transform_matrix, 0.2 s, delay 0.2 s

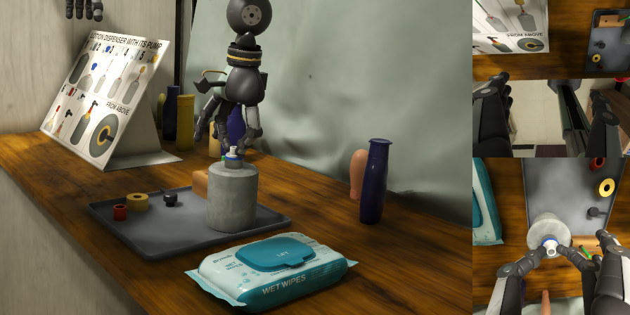R 571 -155 159, -1 9 -100, -20 97 9, 15, tips 0 -17 145, 23 77 145, 0 16 148, -23 77 145. L 419 246 374, 0 0 -100, 0 -100 0, 126, tips 0 76 145, 23 -74 147, 0 -74 147, -23 -74 147. Base. Camera 93 -951 389, 50 83 -26, 86 -51 5
right matrix: -0.979 -0.204 -0.013 0.571 -0.204 0.975 0.090 -0.155 -0.006 0.091 -0.996 0.159; gripper: 0.015; thumb: 0.000 -0.017 0.145; index: 0.023 0.077 0.145; middle: 0.000 0.016 0.148; ring: -0.023 0.077 0.145
left matrix: 1.000 0.001 -0.002 0.419 0.001 -1.000 -0.001 0.246 -0.002 0.001 -1.000 0.374; gripper: 0.126; thumb: 0.000 0.076 0.145; index: 0.023 -0.074 0.147; middle: 0.000 -0.074 0.147; ring: -0.023 -0.074 0.147
base: 0.000 0.000 0.000

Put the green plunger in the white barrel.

right matrix: -0.979 -0.204 -0.013 0.570 -0.204 0.975 0.091 -0.154 -0.006 0.091 -0.996 0.161; gripper: 0.027; thumb: 0.000 -0.024 0.145; index: 0.023 0.095 0.135; middle: 0.000 0.021 0.147; ring: -0.023 0.095 0.135
left matrix: 1.000 0.001 -0.001 0.419 0.001 -1.000 0.000 0.246 -0.001 0.000 -1.000 0.374
